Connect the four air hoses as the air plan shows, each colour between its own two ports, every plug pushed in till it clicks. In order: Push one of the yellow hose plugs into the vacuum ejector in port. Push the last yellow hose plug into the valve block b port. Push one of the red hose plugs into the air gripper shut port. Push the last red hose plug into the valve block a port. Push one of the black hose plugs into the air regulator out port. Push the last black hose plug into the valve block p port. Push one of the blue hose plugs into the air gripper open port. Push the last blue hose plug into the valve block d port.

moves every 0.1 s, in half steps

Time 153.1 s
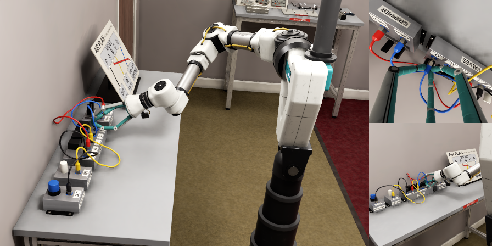C528 R434703623411546504497501400007t500480699i505503698m496503698e545636690

R519508497500498530500
hold
hold
Rt500514496
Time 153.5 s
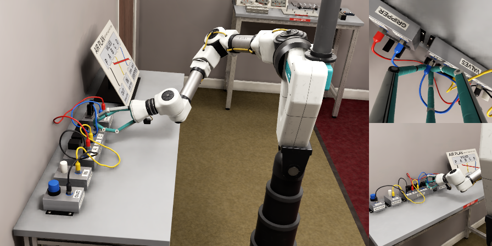C528 R435703623407537503497501400007t500481698i505503698m497503698e548641690

hold
hold
R501502499500500497500
R501508499
R501512499499500496500
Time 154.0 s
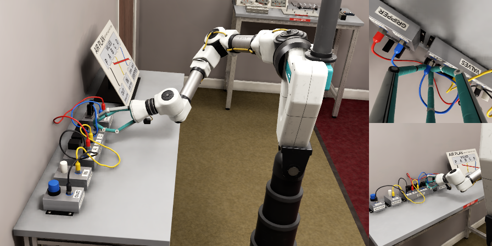C528 R435704623407538503498501400007t500481698i504503698m496503698e548641690

R503514497
R503512497
hold
hold
R503502497t500511497i487492494m512492494
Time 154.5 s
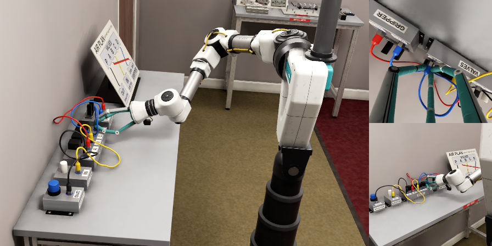C528 R435705623408538503498501400007t500481698i504503698m496503698e548642690

R501498499t500504499i496497498m504497498
R499490501501500489500t500499500i501500500m499500500
R496480504501500475500t500499500i501501500m499501500
R493474507499502455500t500499500i502501500m499501500
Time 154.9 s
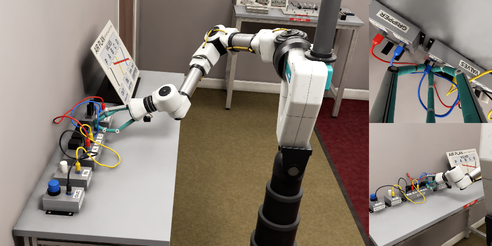C528 R435704624411546503498501400011t500479699i506505698m495505698e547639690

R491472508499502442500t500498500i502501500m498501500
R490476507498502432500t500496500i502500500m496501500e457388485
R490482504498500426500t500499500i501499499e446386470
R488488505498502423500t500502500i500497499e436400453
